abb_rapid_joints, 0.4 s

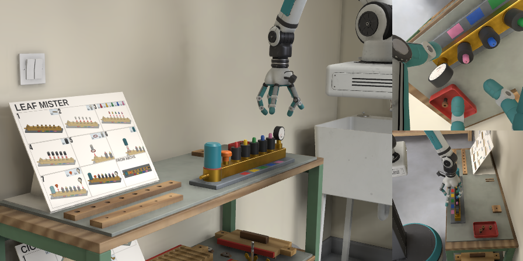R joints 33 27 124 0 29 -22, 420 -230 199, 1 0 -100, 98 -19 1, 69, tips 0 -43 147, 112 -36 130, 25 34 146, -25 35 146, -107 -35 135. Torso joints 859. Camera -163 1670 441, 42 -89 -16, -90 -43 1
MoveAbsJ [32.6,26.6,124.1,0.1,28.9,-21.9], vmax, fine, tool0;
g_MoveTo 69.1;
Set_thumb [0.0,-42.7,146.7];
Set_index [111.6,-36.4,130.1];
Set_middle [24.9,34.3,146.2];
Set_ring [-24.8,34.6,146.2];
Set_little [-106.9,-34.6,134.6];
Set_torso [859.3];

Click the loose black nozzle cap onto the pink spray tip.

MoveAbsJ [33.6,22.8,127.3,0.0,29.8,-22.8], vmax, fine, tool0;
g_MoveTo 69.8;
Set_thumb [0.0,-43.4,146.7];
Set_index [112.0,-36.9,129.8];
Set_middle [25.0,34.7,146.1];
Set_ring [-24.8,35.1,145.8];
Set_little [-110.7,-35.8,130.8];
